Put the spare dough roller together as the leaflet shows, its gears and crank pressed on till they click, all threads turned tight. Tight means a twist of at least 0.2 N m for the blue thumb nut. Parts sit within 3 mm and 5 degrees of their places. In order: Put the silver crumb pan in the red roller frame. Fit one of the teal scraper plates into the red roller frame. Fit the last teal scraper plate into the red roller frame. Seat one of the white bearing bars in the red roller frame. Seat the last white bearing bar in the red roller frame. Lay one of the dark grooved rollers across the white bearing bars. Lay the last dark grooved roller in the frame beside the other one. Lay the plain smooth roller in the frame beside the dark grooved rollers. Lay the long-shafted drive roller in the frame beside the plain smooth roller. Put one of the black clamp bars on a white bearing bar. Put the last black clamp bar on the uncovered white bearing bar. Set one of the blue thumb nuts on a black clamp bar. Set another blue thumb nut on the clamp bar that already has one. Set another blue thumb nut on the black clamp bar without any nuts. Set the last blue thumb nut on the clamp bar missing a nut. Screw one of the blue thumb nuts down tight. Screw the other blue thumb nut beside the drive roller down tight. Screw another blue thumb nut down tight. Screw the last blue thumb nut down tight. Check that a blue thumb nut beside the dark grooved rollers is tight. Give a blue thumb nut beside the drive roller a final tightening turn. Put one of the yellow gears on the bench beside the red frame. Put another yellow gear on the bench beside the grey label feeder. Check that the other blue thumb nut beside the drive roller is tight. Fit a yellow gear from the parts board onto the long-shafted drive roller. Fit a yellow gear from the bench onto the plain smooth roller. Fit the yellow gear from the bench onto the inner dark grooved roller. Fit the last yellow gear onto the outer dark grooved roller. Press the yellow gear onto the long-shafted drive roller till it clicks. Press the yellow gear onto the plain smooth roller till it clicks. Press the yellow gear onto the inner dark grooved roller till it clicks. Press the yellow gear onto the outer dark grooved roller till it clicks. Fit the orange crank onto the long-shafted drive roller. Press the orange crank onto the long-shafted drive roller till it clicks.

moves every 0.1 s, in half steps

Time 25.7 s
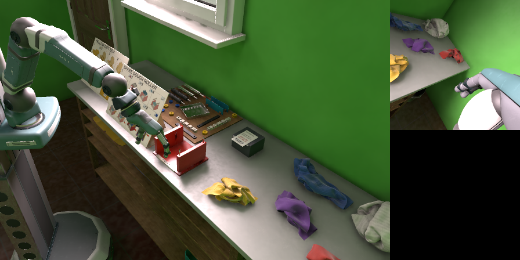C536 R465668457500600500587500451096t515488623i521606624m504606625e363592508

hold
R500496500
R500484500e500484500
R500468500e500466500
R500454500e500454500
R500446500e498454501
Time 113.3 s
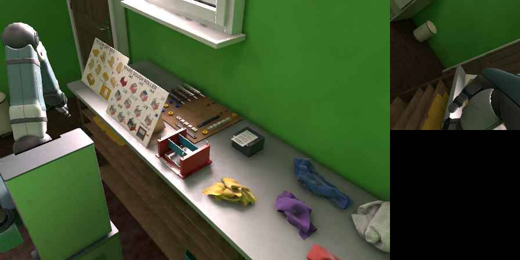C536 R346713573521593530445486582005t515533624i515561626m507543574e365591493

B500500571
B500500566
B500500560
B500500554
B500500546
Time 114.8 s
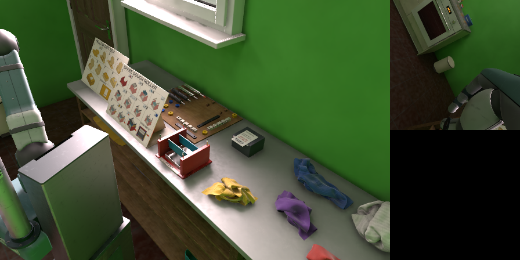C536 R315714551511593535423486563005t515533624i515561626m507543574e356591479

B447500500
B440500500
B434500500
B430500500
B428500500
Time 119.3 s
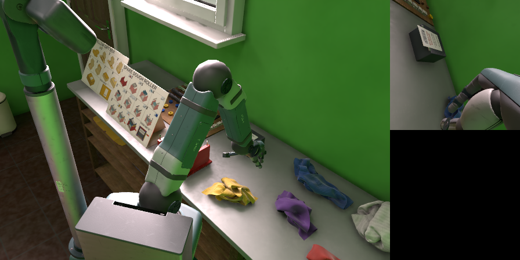C536 R571713486537593498541486590005t515533624i515561626m507543574e510591429

B500500444
B500500451
B500500457
R499500502 B500500464
B500500470
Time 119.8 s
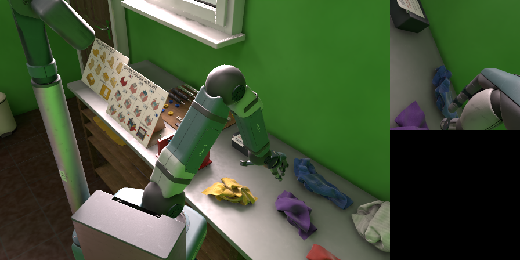C536 R586713469536593492555486582005t515533624i515561626m507543574e517591422

B500500478
B500500485
B500500493
R499500502 B506500498
B518500500
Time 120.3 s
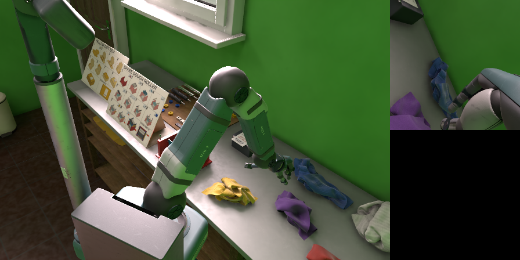C536 R589713465536593491558485580005t515533624i515561626m507543574e520591421

R501500503 B530500500
B533500500
B523500501
hold
hold
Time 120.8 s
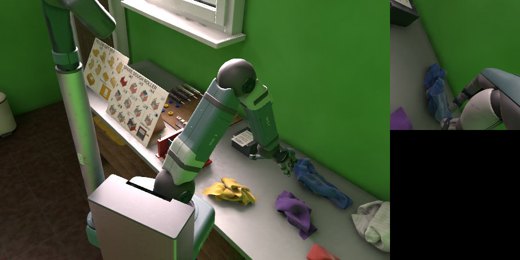C536 R595713476536593491558486580005t515533624i515561626m507543574e525591431

hold
hold
hold
hold
hold
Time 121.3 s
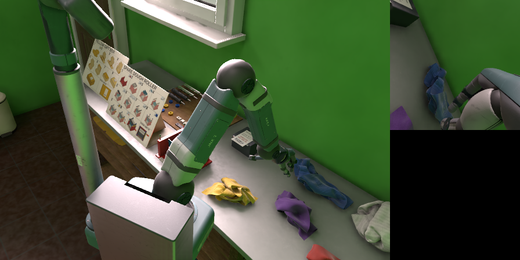C536 R595713475536593491558486580005t515533624i515561626m507543574e525591431

E508500
E531500
E564500
E598500
E620500
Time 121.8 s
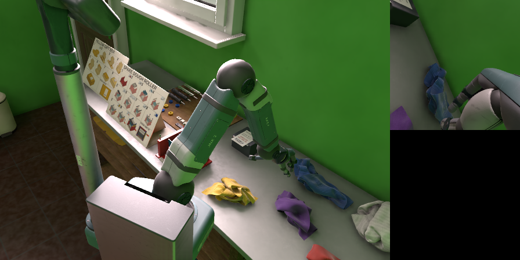C536 R595713475536593491558486580005t515533624i515561626m507543574e525591431

E626500
E613500
E583500
hold
hold
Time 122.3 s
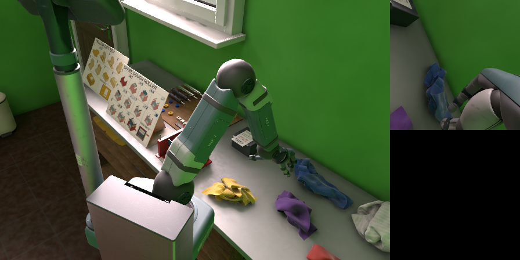C536 R595713475536593491558486580005t515533624i515561626m507543574e525591431

hold
hold
hold
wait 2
R502500529498492499500t500493500i500507500
R502500564496484495500
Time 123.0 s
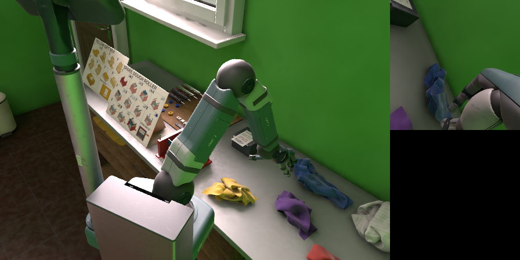C536 R595713477536593491556486581006t515532624i515562625m507543574e525591432

R500502598494476493500t500494500
R495502618493472492500
R491500630493470492500
R483500632495468491500
R475500635495468491500
